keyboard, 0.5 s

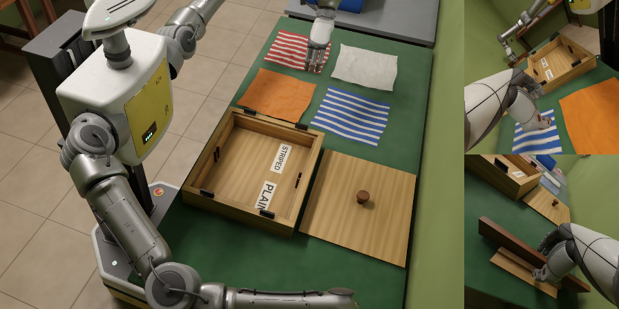R 254 1012 295, 0 100 0, 45 0 89, 40, tips 14 22 134, 25 79 135, 6 79 135, -11 79 131. L 283 849 1113, 0 100 0, 27 0 96, 50, tips 13 -18 134, 25 -84 135, 6 -84 135, -11 -84 131. Base. Camera 1064, 1 77 63, 100 -1 0

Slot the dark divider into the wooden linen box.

R> x14 thumb 0 4 0 index 0 -6 0 middle 0 -6 0 ring 0 -8 0
